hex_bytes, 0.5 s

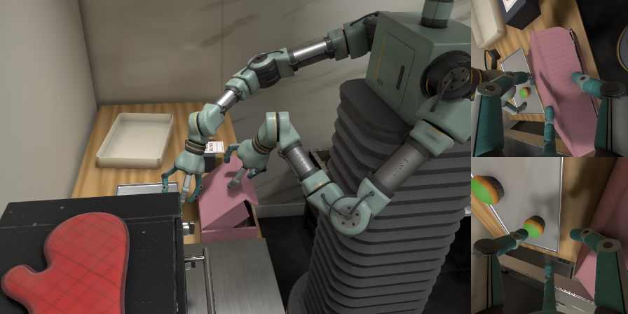R -152 788 964, -30 87 -40, 90 13 -41, 76, tips 0 -47 147, 40 22 147, -40 23 146. L 21 706 987, -42 85 33, 90 34 28, 78, tips 0 47 147, 41 -23 146, -40 -23 147. Base. Camera 870, 1 55 84, 100 -3 0

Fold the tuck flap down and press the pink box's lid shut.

7FE80380280080080072D80080080080B80E8008008008007C585786793D8568107568008008008008008007F47F87FF800800800
